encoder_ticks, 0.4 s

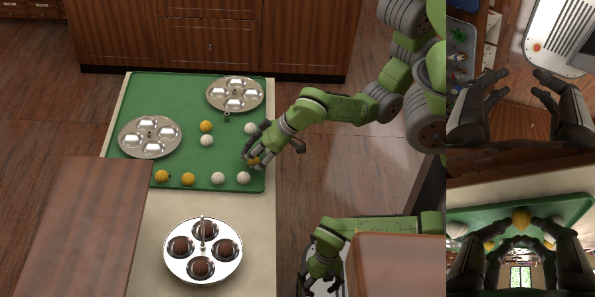R joints -42 -30 51 100 116 116 90, 437 -13 855, 57 -4 -82, 8 100 0, 28, tips 19 -20 146, 18 24 146, -18 7 147, -18 -5 147. L joints -4 -44 21 96 25 -87 49, 213 187 560, 0 0 -100, -94 -34 0, 39, tips 18 27 147, 18 -27 147, -18 -27 147, -18 27 147. Torso joints 640. Base. Camera 397 997 1889, 8 -70 -71, -99 -12 1
1566,1702,2629,3187,3373,3370,3075,28,19,-20,146,18,24,146,-18,7,147,-18,-5,147,1998,1551,2284,3139,2336,1062,2610,39,18,27,147,18,-27,147,-18,-27,147,-18,27,147,640,0,0,2048

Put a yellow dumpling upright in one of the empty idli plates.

1573,1702,2712,3176,3317,3467,2982,13,19,-15,144,18,17,144,-18,-2,143,-18,4,143,1998,1551,2284,3139,2336,1062,2610,39,18,28,147,18,-28,147,-18,-28,147,-18,28,147,640,0,0,2048
